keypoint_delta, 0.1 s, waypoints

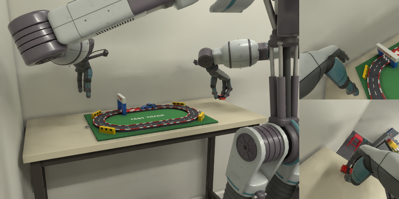R 392 367 1509, 1 100 2, 92 -1 39, 25, tips 21 34 153, 30 79 154, 6 79 154. L -304 280 1265, -1 100 0, 38 1 -93, 111, tips 21 8 153, 30 -123 155, 6 -124 155. Base. Camera 418, 0 25 97, 100 1 0

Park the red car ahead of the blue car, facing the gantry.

R425494479517500500483500501t501510498i500494498m500496499 L501500500500501495496500504t500500500i500500500m500500500 B500500500
